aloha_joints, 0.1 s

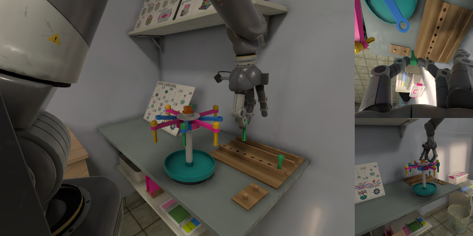R joints 73 22 20 98 -29 66 -18, 364 -472 232, 2 -8 -100, 66 -74 8, 14, tips 0 -20 175, 30 108 170, 0 17 177, -30 97 176. Torso joints 696. Base. Camera -177 -198 444, 94 -9 -33, -11 -99 -4
[1.269, 0.391, 0.355, 1.717, -0.513, 1.153, -0.309, 0.09, 0.000, -0.020, 0.175, 0.030, 0.108, 0.170, 0.000, 0.017, 0.177, -0.030, 0.097, 0.176, 0.696, 0.000, 0.000, 0.000]

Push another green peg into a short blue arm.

[1.252, 0.308, 0.376, 1.716, -0.515, 1.266, -0.382, 0.00, 0.000, 0.005, 0.163, 0.030, 0.108, 0.170, 0.000, -0.020, 0.157, -0.030, 0.096, 0.176, 0.696, 0.000, 0.000, 0.000]
